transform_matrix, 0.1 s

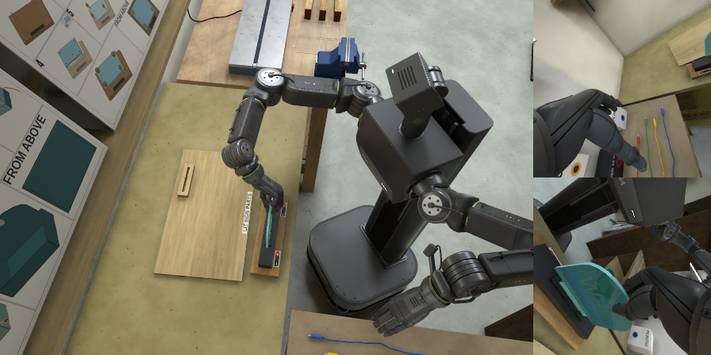R 487 0 180, 25 46 -85, -88 47 -1, 1, tips 12 32 105, 20 46 105, 6 46 106, -9 36 47, -18 35 43. L 363 411 314, 0 0 -100, -100 0 0, 81, tips 13 10 103, 18 -89 104, 3 -90 105, -11 -90 102, -24 -88 86. Camera 714 518 1267, -20 -49 -85, -92 39 -1
right matrix: -0.394 -0.885 0.248 0.487 -0.757 0.466 0.458 0.000 -0.521 -0.007 -0.854 0.180; gripper: 0.001; thumb: 0.012 0.032 0.105; index: 0.020 0.046 0.105; middle: 0.006 0.046 0.106; ring: -0.009 0.036 0.047; little: -0.018 0.035 0.043
left matrix: 0.000 -1.000 -0.003 0.363 -1.000 0.000 -0.002 0.411 0.002 0.003 -1.000 0.314; gripper: 0.081; thumb: 0.013 0.010 0.103; index: 0.018 -0.089 0.104; middle: 0.003 -0.090 0.105; ring: -0.011 -0.090 0.102; little: -0.024 -0.088 0.086

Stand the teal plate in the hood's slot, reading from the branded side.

right matrix: -0.394 -0.885 0.249 0.487 -0.757 0.466 0.458 0.000 -0.521 -0.008 -0.853 0.173; gripper: 0.000; thumb: 0.013 0.050 0.098; index: 0.018 0.037 0.101; middle: 0.005 0.036 0.101
left matrix: 0.002 -1.000 -0.002 0.363 -1.000 -0.002 -0.002 0.412 0.002 0.002 -1.000 0.314
